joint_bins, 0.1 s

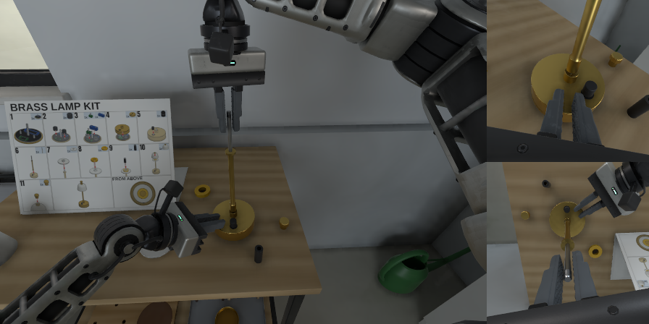R joints 114 36 -89 92 -70 104 -111, 443 -154 1085, 0 0 -100, 18 98 0, 14. L joints 39 20 -59 101 -120 46 -18, 429 -107 847, 22 -83 -51, -97 -26 -1, 12. Torso joints 361. Base. Head -24 36. Camera 119 -36 1249, 74 -33 -59, -41 -91 0

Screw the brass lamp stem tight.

127 128 129 128 128 129 88 31 128 128 128 128 128 128 128 28 128 128 128 128 128 128
